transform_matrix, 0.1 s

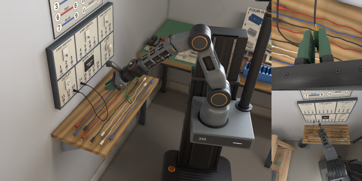R 56 -545 171, 1 -74 -67, -98 -13 12, 11. Base. Camera 1388 -236 1213, -78 -10 -62, -15 99 3
matrix: 0.175 -0.984 0.014 0.056 -0.662 -0.128 -0.738 -0.545 0.729 0.120 -0.674 0.171; gripper: 0.011
base: 0.000 0.000 0.000

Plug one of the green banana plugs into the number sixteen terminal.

matrix: 0.101 -0.989 -0.107 0.029 -0.645 0.017 -0.764 -0.561 0.758 0.147 -0.636 0.178; gripper: 0.000
